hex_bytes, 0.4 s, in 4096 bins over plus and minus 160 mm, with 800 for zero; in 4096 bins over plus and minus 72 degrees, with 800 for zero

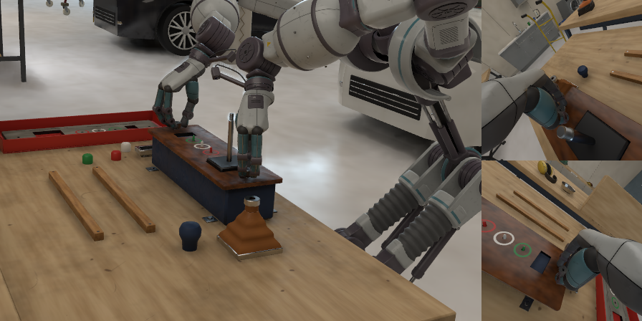R -142 483 1789, 0 100 0, -86 0 -51, 15, tips 21 40 153, 30 74 154, 5 76 154. L 42 482 1434, 0 100 -1, -4 1 100, 15, tips 21 -39 153, 31 -75 155, 6 -75 154. Base. Camera 606, 2 31 95, 100 -6 0

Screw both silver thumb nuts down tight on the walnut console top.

7F5818800801810CBBFF08008008008008008008008008007F380A8037FB7F9CBFFFB7FF7CE7F480081B7F37F880F801800800800
